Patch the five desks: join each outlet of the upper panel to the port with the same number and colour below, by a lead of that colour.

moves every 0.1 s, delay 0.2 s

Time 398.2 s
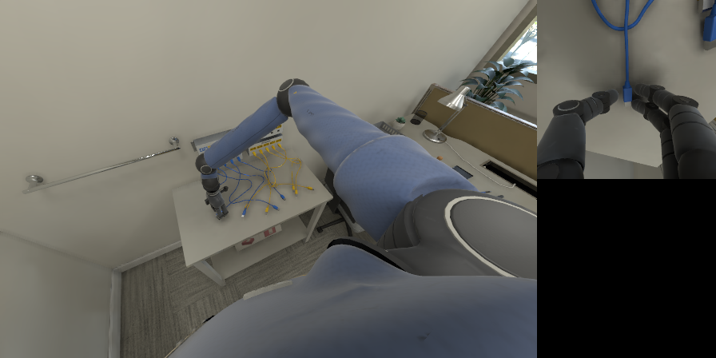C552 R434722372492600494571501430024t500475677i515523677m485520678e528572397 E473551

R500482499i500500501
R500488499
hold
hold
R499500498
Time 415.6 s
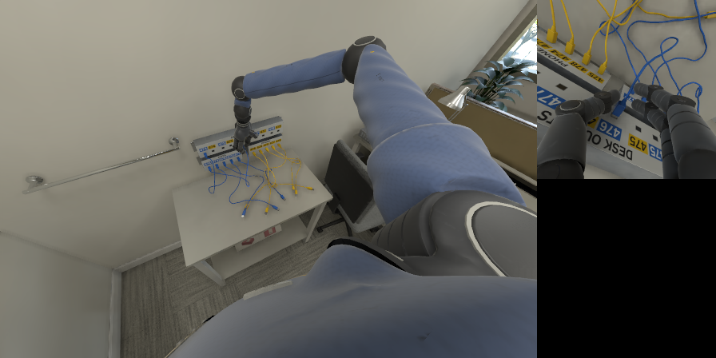C552 R470670447491598519445511417019t500478676i515521678m485520678e575548399 E473551

Rt500504501i500495500m500495500
Ri500495500
Rt500504500i500494500m500495500
R497497499t500505500i500494500m500495500
R494496500t500505500i500493499m500495500
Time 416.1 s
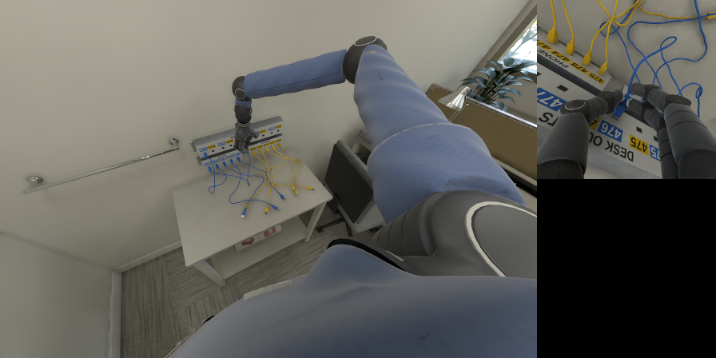C552 R471670447491598519445511417007t500484677i515515679m485513678e575548399 E473551

R493496503t500500499i500493499m500495500
R494496506t500499500i500492499m500500499
R494497509i500492499m500500499
R494498510t500501500i500497499m500496499
R494498510t500515493i500487493m500483494
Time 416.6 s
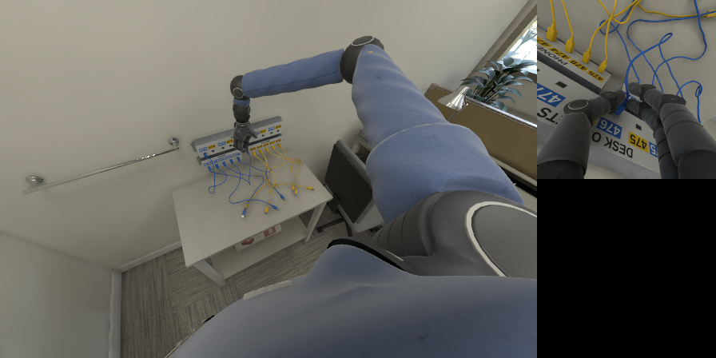C552 R469670449491598518445511417003t500486677i515510680m485513679e572548400 E473551

R494497510t500529484i500477487m500472487
R494497507t500537477i500470482m500464481
R495498503t500535478i500473485
R494499502m500465482
hold
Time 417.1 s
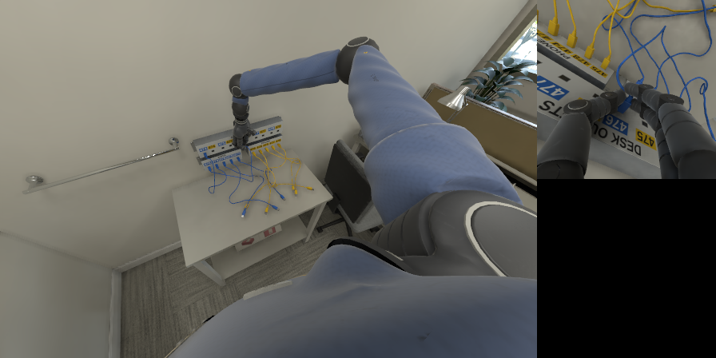C552 R467670452491598518445510417000t500488676i515504676m485514680e570549400 E473551

hold
hold
R493500504
R492500505
R492500505
R492501505
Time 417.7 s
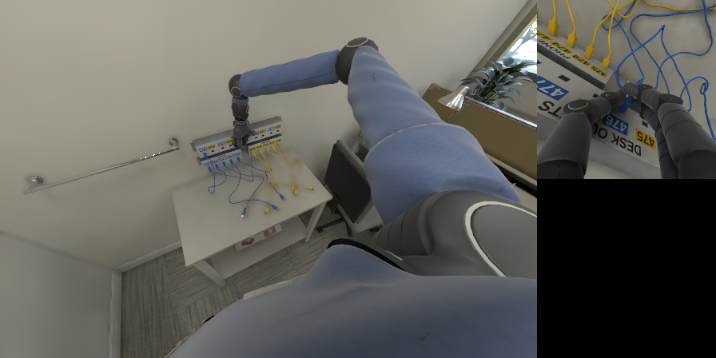C551 R467670452491598518445510417000t500488675i515504676m485514680e569549401 E473551

hold
hold
R495500501t500530482i500480489m500468484e499498500
R498497499t500514492i500495496m500484492
R500491497t500495499i500512501m500501497
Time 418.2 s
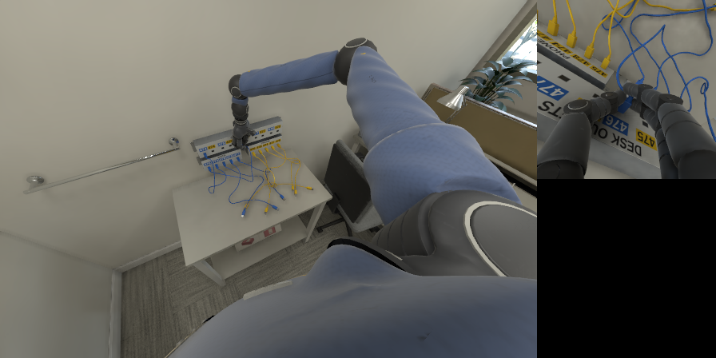C551 R467670453491598518445510417000t500488675i515504676m485514680e569549401 E473551

R501484495t500488501i500518502m500508499
R503475490t500488501i500518502m500509499
R505470484t500490502i500515502m500508500
R511475476500497500500t500497501i500507501m500503500
R515483471499492499500i500500499
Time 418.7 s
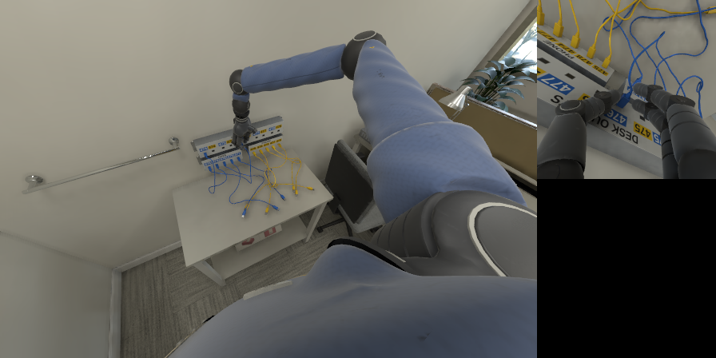C552 R469662448491598519445511417025t500476676i515524678m485523678e575544399 E473551

R517495471499480499500t500501500i500497500m500499500e524496495
R517505473498469499500m500499500e526497494
R521515470498465498500i500498500
R523520466498464498500
R520519470498463498500
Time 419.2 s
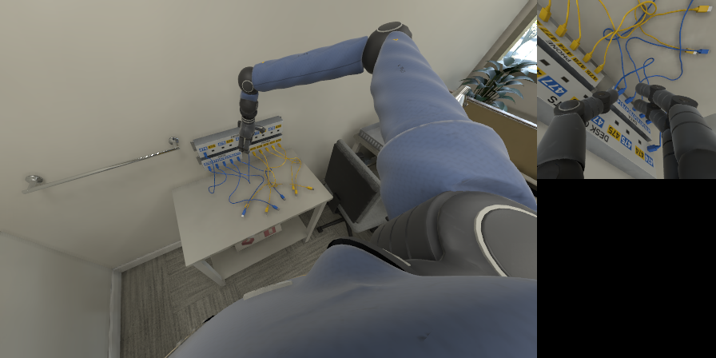C552 R478661434487598513482510402025t500475677i515523678m485523678e589540396 E473551

R515515477498462498500e511501497
R512514480499461498500
R512515479499461497500
R515517477500461497500
R517518475500461498500e500499500
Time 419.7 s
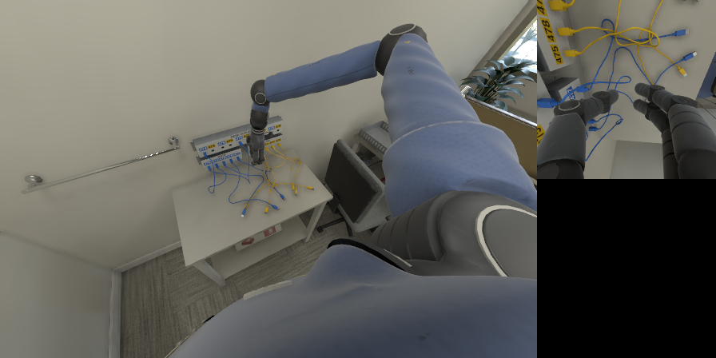C552 R487671421486599501550507414025t500475677i515523678m485523678e595541395 E473551

R518519474500461498500
R517519473501461498500
R517520473502462498500
R517519474502461498500
R516520474502461498500e503514500
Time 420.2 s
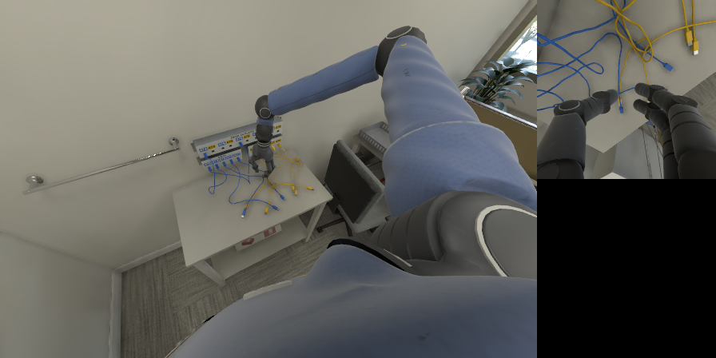C552 R497683408493600494595505468025t500475677i515523678m485523678e595542395 E473551

R516519474502461498500e510526498
R515518476502461499500e510525498
R514515479502462499500e506513499
R512515479503463500500e503508500
R513519477503464500500
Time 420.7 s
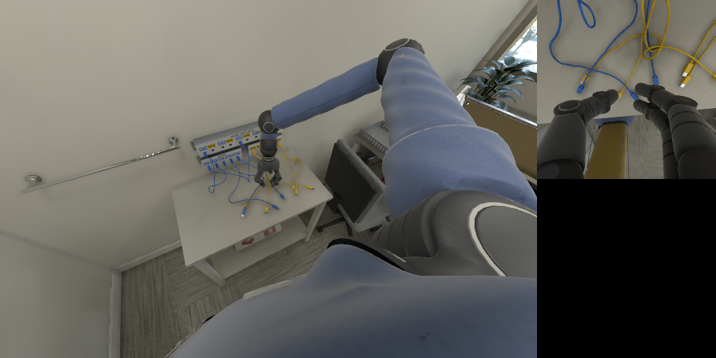C552 R504692397499600495595503532025t500475677i515523678m485523678e597550394 E473551

R515519476502466501500
R517525474502468500500e516526494
R514526480502476500500e513526495
R509525487501484501500e506517497
R503523494500491501500e500513499
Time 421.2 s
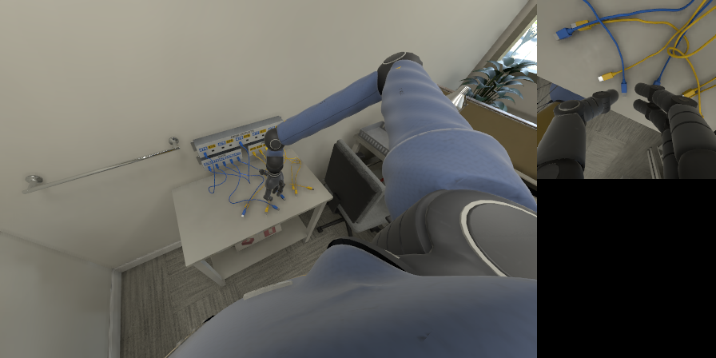C552 R513705385501600500555500583025t500475677i515523678m485523678e602558393 E473551

R500522497500497500500
R500514498
hold
R500498498
hold
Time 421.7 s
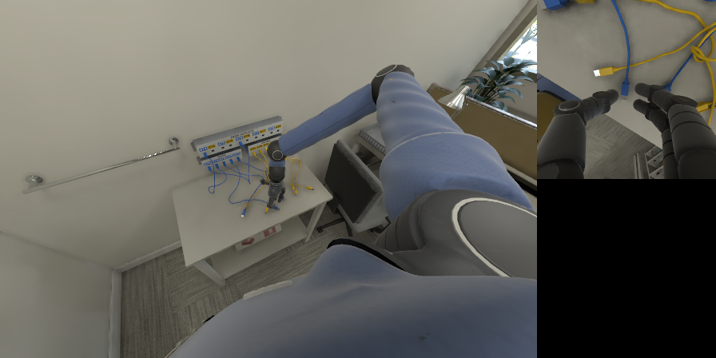C552 R514715383500600500549500587025t500475677i515523678m485523678e600563393 E473551

hold
hold
hold
R499498500
hold
hold
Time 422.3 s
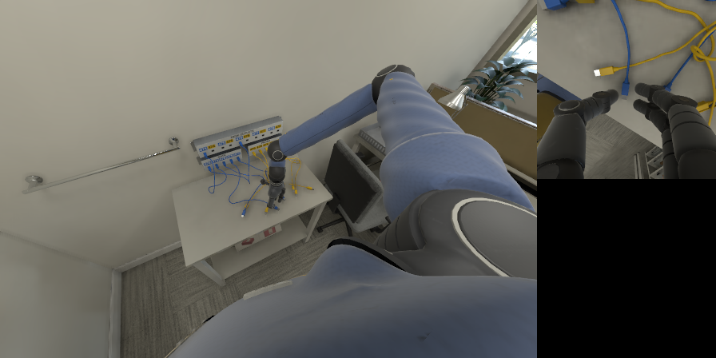C552 R514714383500600500549500587025t500475677i515523678m485523678e600563393 E473551

hold
R501508498500498500500t500502500i500499500m500499500
R501517498500497500500t500505498i500496499m500496499
R501519498500497500500t500502500i500499500m500499500
R501516499501498500500t500504499i500496499m500496499
R500514499t500500501i500499500m500499500
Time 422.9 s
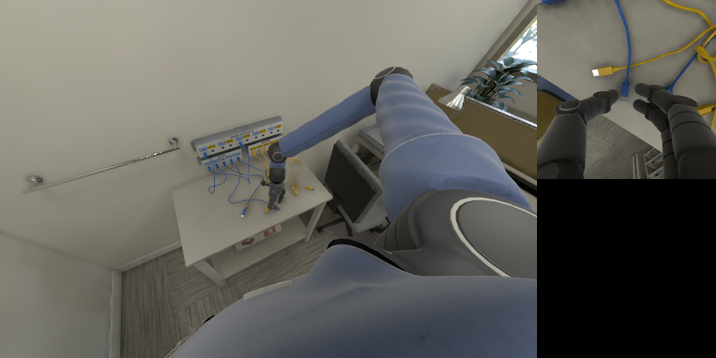C552 R514719383500600500546500589020t500478676i515521678m485521678e599567393 E473551

R500512499t500499500i500500501
R500507498i500501501m500501501
hold
Rt500499501
Rt500498501
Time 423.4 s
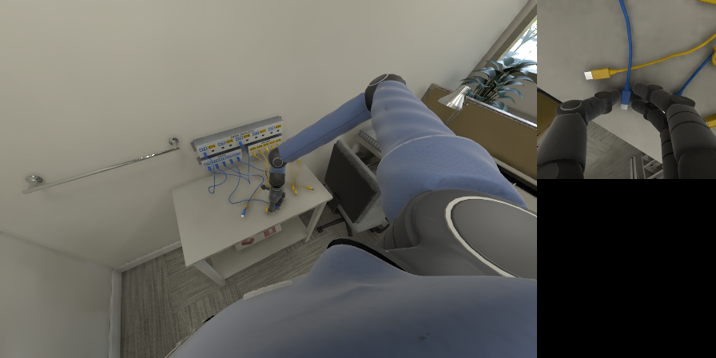C552 R514725384500600501545499589018t500479676i515519678m485520678e598570393 E473551

Rt500502501i500497501m500497501
Rt500503501i500496501m500496501
R500502499t500504500i500495500m500495500
Rt500505500i500494500m500494500
Rt500502500i500498500m500494500
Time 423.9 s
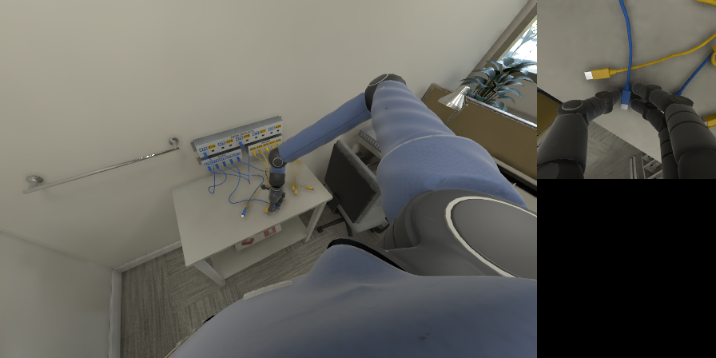C552 R514725384500600501545499589013t500481677i515517678m485517678e598570393 E473551

Rm500499500
Rt500504498i500497498m500498498
Rt500508497i500494498m500496498
Rt500509496i500493497m500494497
Rm500494498
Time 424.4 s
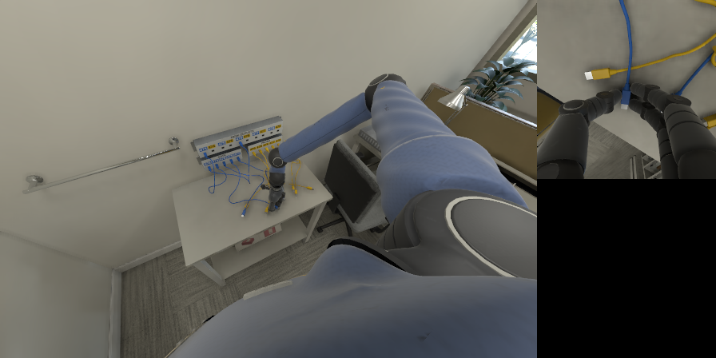C552 R514725384500600500545500589011t500481677i515516678m485515678e598570393 E473551

hold
hold
R500496498t500513495i500491497m500491497
R500491498t500516494i500488496m500488496
R500486499t500514495i500489496m500490496
R500486498t500511496i500491497m500492497
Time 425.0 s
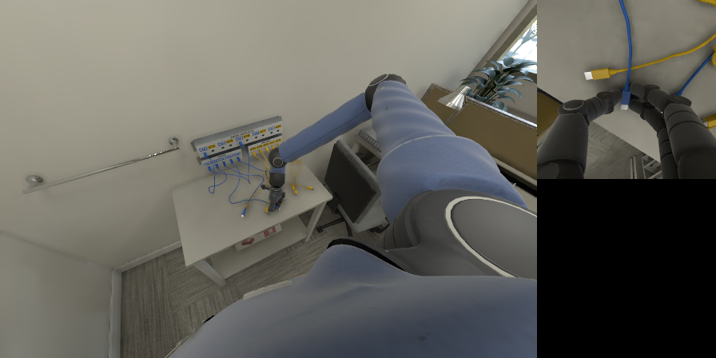C552 R515724383500600500545500589009t500483676i515515678m485514678e599569393 E473551

R500490498
hold
hold
R499499499
R499498499e499497501
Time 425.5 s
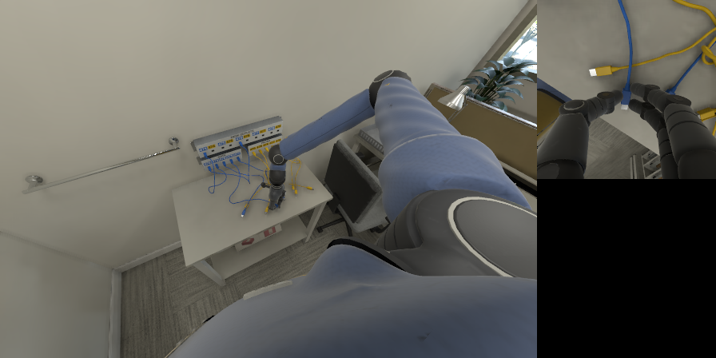C552 R515720383500600500545500589009t500483676i515515678m485514678e600567393 E473551

R499494499
R499488499
R500482498
R499478499
R497472501500503500500
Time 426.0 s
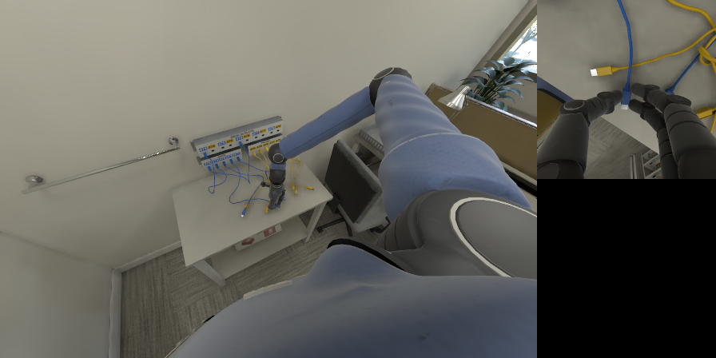C552 R515717383500600500545500589009t500483676i515515678m485514678e601564393 E473551

R494468503499508500500
R488469507499519499500
R481473510499529499500t500512495i500489496m500490496e490490504
R476475514500533499500t500514494i500488495m500489495e485490506
R474476517500533499500t500516493i500486494m500488495
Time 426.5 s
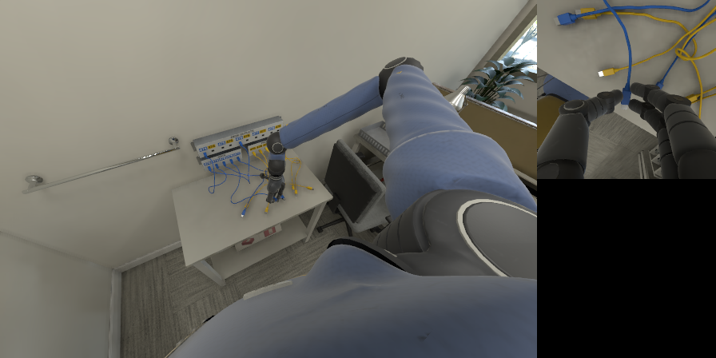C552 R511702386500600500562500579009t500483676i515515678m485514678e600557393 E473551

R477481514499534499500
R481484512499536499500
R483486511500538499500i500487495
R481485511500539500500e490499503
R478483513500539500500
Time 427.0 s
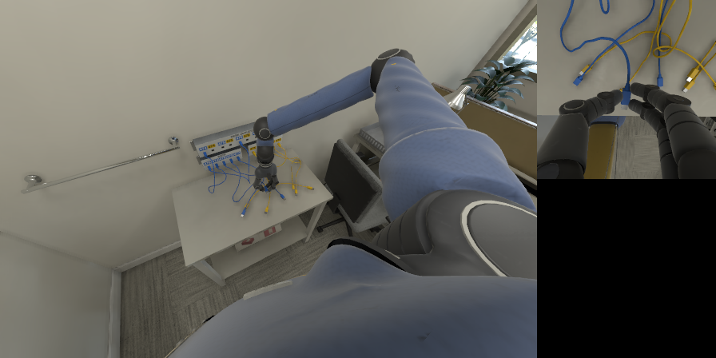C552 R500692393501600498597500526008t500483676i515515678m485514677e594554395 E473551

R476481515500539500500
R476481515500538500500
R476482514500538500500
R476481515500538500500e486500503
R476481515500538500500e486500503
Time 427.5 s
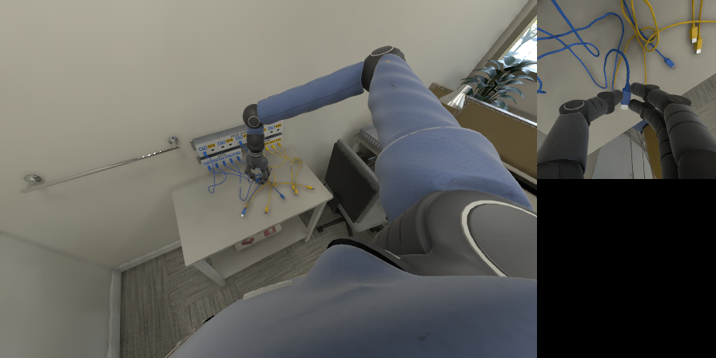C552 R488682401499600498590500456008t500483676i515515678m485514677e587553397 E473551

R476481515500539501500
R476483514500539501500e486502503
R476479516500539500500e483496503
R475481515500538500500e481495503
R476483514501538500500e478488504
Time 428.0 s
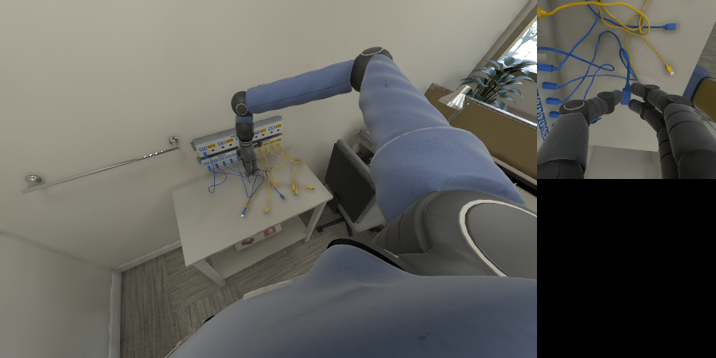C552 R475674410496600499539500408008t500483676i515515678m485514677e579553399 E473551

R477482514501539501500
R479483512501539501500
R482486510500538500500
R484489509500538500500
R483489510501537500500
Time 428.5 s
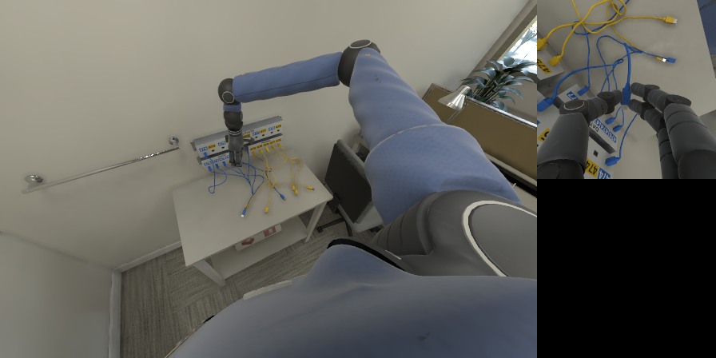C552 R464666418496600502470501405008t500483676i515515678m485514677e569551400 E473551

R476490514501534500500
R468491519501530500500
R472498520501523500500
R480505518501516500500
R487511517501509500500e472469499
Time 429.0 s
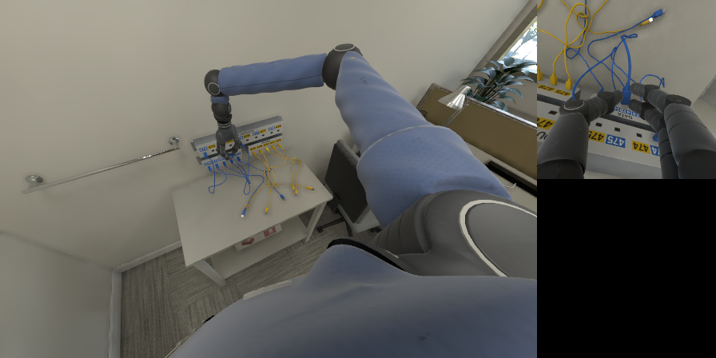C552 R451661426497600504420501440008t500483676i515515678m485514677e555554401 E473551

R490512517t500514495i500488496m500489496e473470499
R491506518t500512496i500489496m500491497e481489499
R494507513t500514494i500488495m500489496e490508500
R496500508t500515493i500486494m500488495e494505500
R499500501t500511496i500490496m500491497e496502500
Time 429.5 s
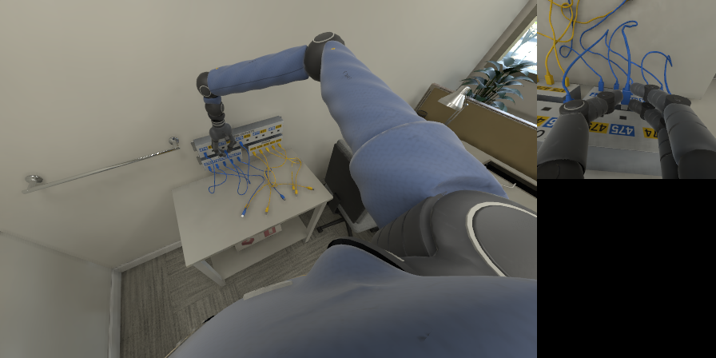C552 R445667436498600505414501449009t500483676i515515678m485514678e545546401 E473551

Rt500510496m500492497
hold
hold
hold
hold
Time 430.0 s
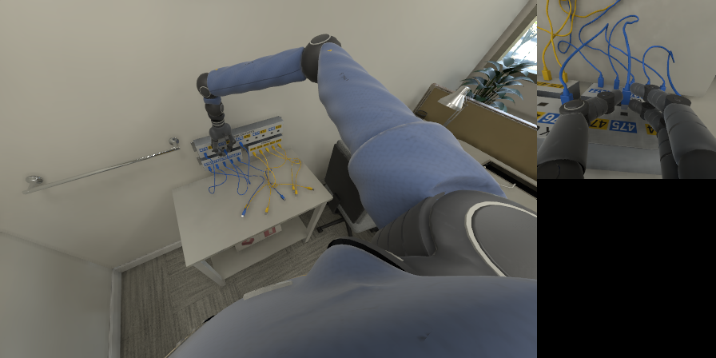C552 R445668437498600505414501449009t500483676i515515678m485514678e544547400 E473551

R498499501500500501500
R496499503500500502500
R496498503
R497498502
hold
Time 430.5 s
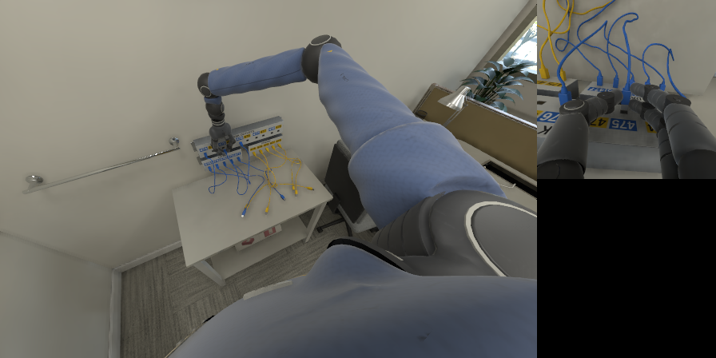C552 R444668439496600505414500449009t500483676i515515678m485514678e545548400 E473551

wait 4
R500498498
hold
hold
hold
R500498498499500500500
hold
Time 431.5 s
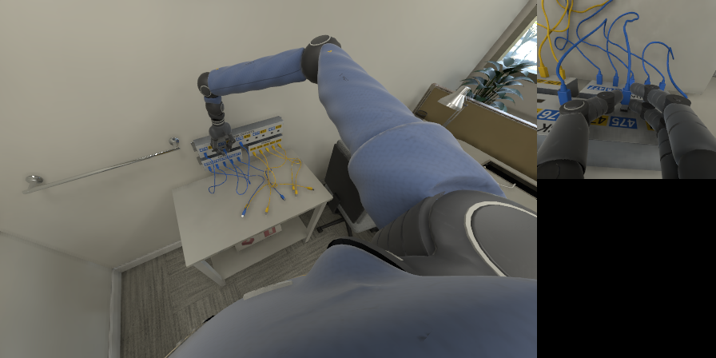C552 R444668439496600505414499449009t500483676i515515678m485514678e544548400 E473551

R499498500
R498498502
R497498503500499500500
R498499504500497500500
R499499504500496500500
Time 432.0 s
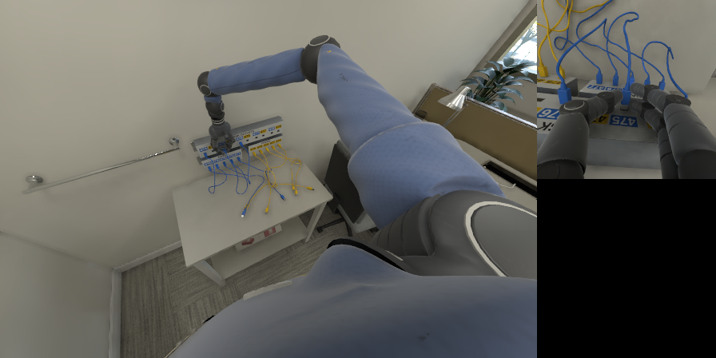C552 R443668440496600504414499449009t500483676i515515678m485514678e543548400 E473551

R499498504501495500500t500512495i500489496m500490496
R498499503t500514494i500488495m500489495
R499499502t500516493i500487494m500487494
Rm500488495
hold
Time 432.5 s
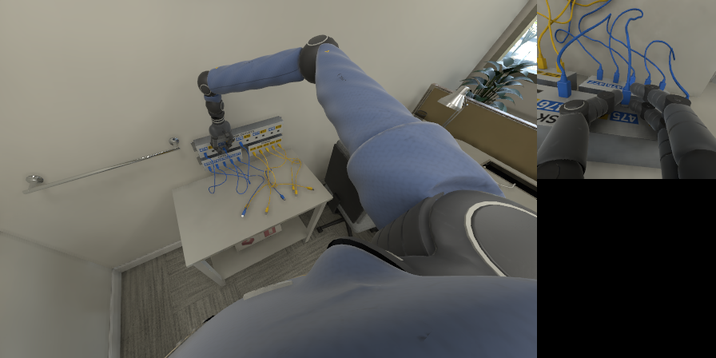C552 R443668442496600504417499444009t500483676i515515678m485514677e542548401 E473551

Rt500515494
Rt500511495i500490496m500490496
Rt500504499i500496499m500497499
Rt500499500i500501500m500501500
Rt500498500i500502500m500502500
Rt500497500i500502500m500503500
Rm500502500
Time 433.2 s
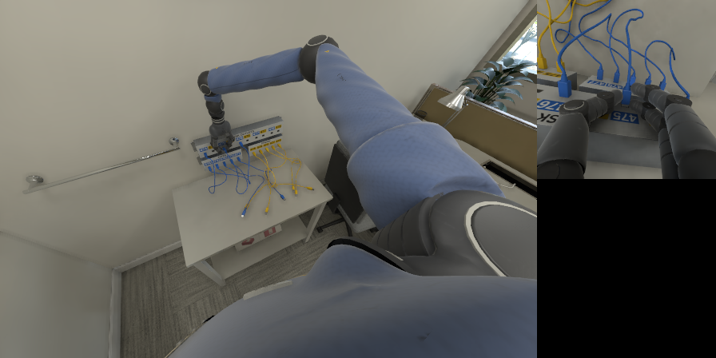C552 R443668442496600504418499443012t500482676i515517678m485516678e542548401 E473551

Rt500499500
Ri500500499m500502500
R498498499
R499498498i500500499
R500498496500499500500m500502501
R502499494502495500500
R504500492504491500500i500500501m500502501
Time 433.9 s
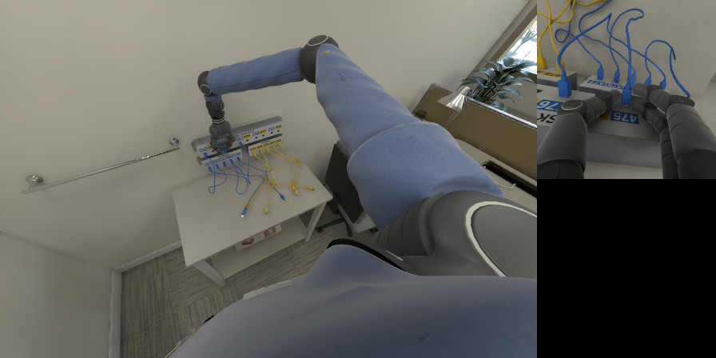C552 R443668441496600504418499443015t500480676i515518677m485518677e543548400 E473551

R505500491506488500500i500501501m500501500
R506501490507486500500t500499500
R505501490506485500500i500501500m500501500
R505502490506485500500e510495500
R505502491506487500500
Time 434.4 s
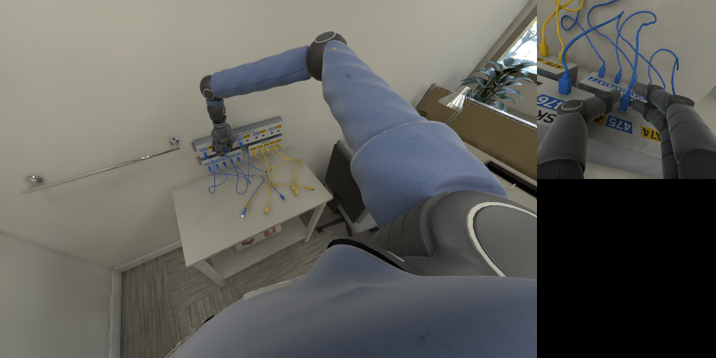C552 R445669438494599513432506426017t500479676i515519678m485519678e549546401 E473551

R505501492505489501500
R503499495503493501500
hold
hold
R499499498
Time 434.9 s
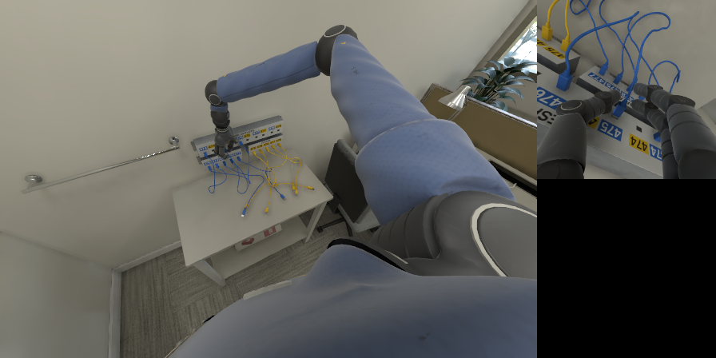C552 R447669436491598519445511417018t500479676i515520678m485520678e554543401 E473551

hold
hold
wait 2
Rt500504500i500495500m500495500
R501499499
Rt500504500
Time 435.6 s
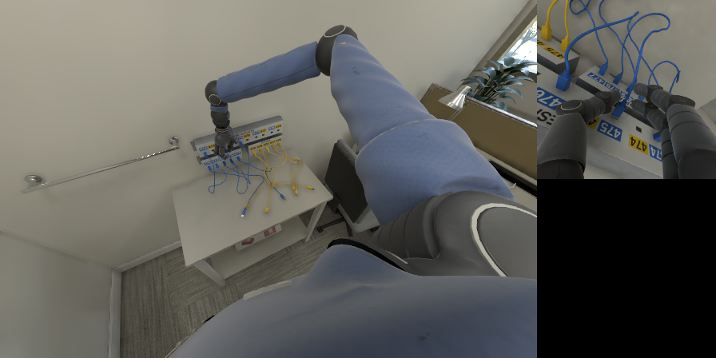C552 R447669435491598519445511417017t500480676i515519678m485519678e554543401 E473551

Rt500504500i500495500m500495500
R500498498t500504500i500495500m500495500
R499498498t500504500i500495500m500495500
R497497499t500504500i500494499m500495500
R495496500t500504500i500494499m500495500
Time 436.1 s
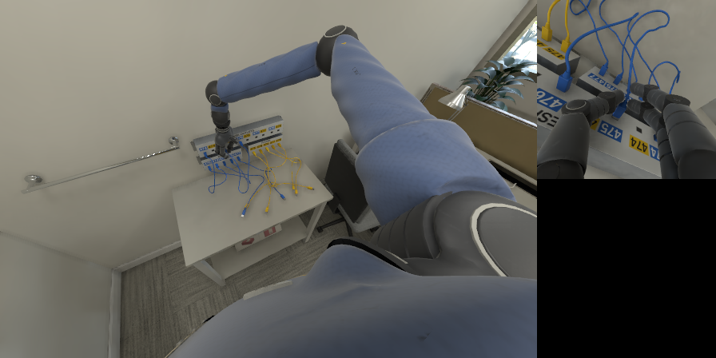C552 R448669435491598519445511417003t500486676i515514679m485511678e554543401 E473551

R494495502t500499500i500494499m500499500
R494496506i500494499m500500499
R494498509i500494499
R494499510i500494499
R494498510i500493500
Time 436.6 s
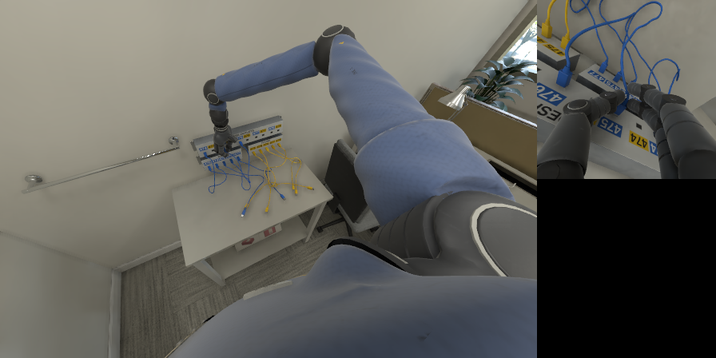C552 R446668437491598518445510417004t500485677i515509679m485514679e551543401 E473551

R494498509t500514494i500489495m500486494
R495498506t500527486i500478488m500476489
R496499503t500537477i500469481m500467483
R496499502i500472484
R495499501t500534479
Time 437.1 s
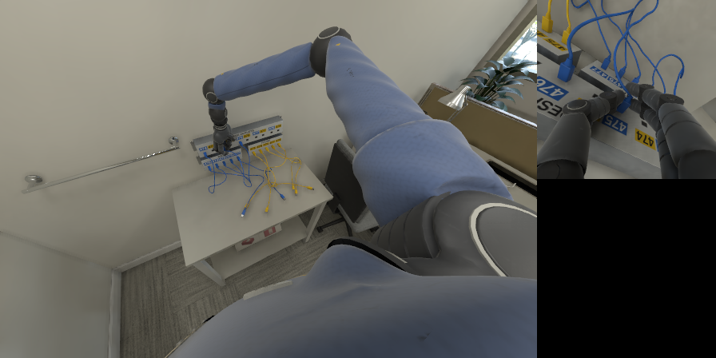C552 R444669440491598518445510417000t500487676i515505677m485514679e550544401 E473551

Rm500468484
hold
hold
hold
R495499502
R494499504
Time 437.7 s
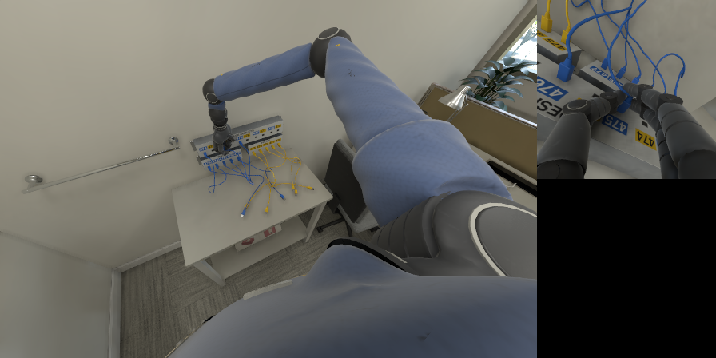C552 R444669440491598519445511417000t500488675i515504676m485514678e549544401 E473551

R493499504
R493500503
hold
hold
R497498500t500530482i500479488m500471486
